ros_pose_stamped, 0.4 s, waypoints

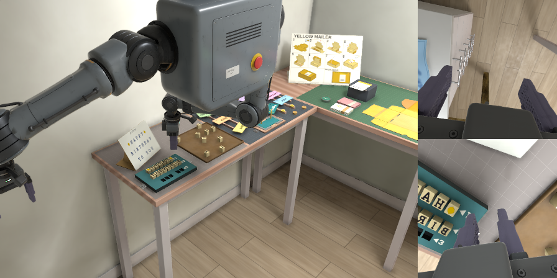R 404 -155 63, 0 1 -100, 72 -69 0, 29. L 337 526 185, 0 0 -100, 0 -100 0, 94. Base. Camera -710 743 977, 60 -60 -53, -71 -71 0
right_pose: {position: {x: 0.4035, y: -0.1548, z: 0.0632}, orientation: {x: -0.920, y: -0.393, z: -0.002, w: 0.003}}
right_gripper: {position: 0.0291}
left_pose: {position: {x: 0.3374, y: 0.5257, z: 0.1852}, orientation: {x: 1.000, y: 0.000, z: 0.000, w: 0.000}}
left_gripper: {position: 0.0940}
base: {forward: 0.0000, left: 0.0000, turn_left: 0.000}

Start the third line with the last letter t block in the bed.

right_pose: {position: {x: 0.4479, y: -0.2653, z: 0.0629}, orientation: {x: -0.986, y: -0.164, z: -0.001, w: 0.000}}
left_pose: {position: {x: 0.3375, y: 0.5258, z: 0.1852}, orientation: {x: 1.000, y: 0.000, z: 0.000, w: 0.000}}
base: {forward: -0.0003, left: 0.0000, turn_left: 0.000}
